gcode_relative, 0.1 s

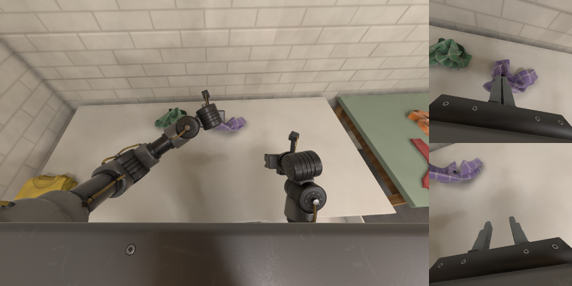R 411 -230 961, 53 0 -85, 0 -100 0, 38. L 630 13 971, 69 -2 -72, -2 -100 1, 1. Base. Head 0 57. Camera 120 0 1527, 54 0 -84, 0 -100 0

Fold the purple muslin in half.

T2 G91 G1 X-2.7 Y4.0 Z6.1 A0.0 B-0.6 C-0.7 S0.0
